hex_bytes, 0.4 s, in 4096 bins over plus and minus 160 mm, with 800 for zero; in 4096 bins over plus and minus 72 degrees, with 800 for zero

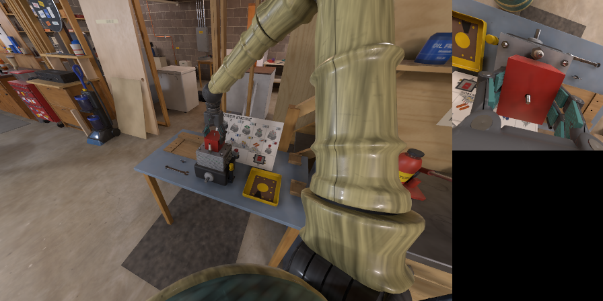R -59 433 659, 0 100 0, -93 0 38, 76. Base. Head -32 38. Camera 682, 0 62 79, 100 0 0

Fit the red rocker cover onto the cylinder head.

7FF7F980E7F87FF7FC2E3800800800800800
